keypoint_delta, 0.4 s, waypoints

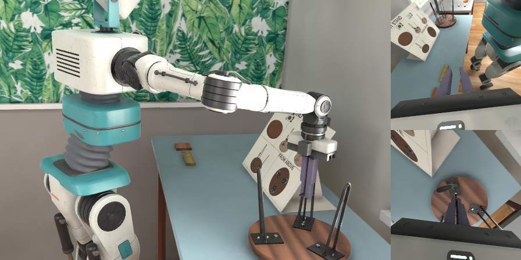R 333 530 1167, 0 100 0, 68 0 -74, 4. L -166 378 1819, 34 71 -62, -88 0 -48, 24. Base. Camera 666, 1 29 96, 100 -3 0

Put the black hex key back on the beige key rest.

R499497501498501482504501517 B500500500
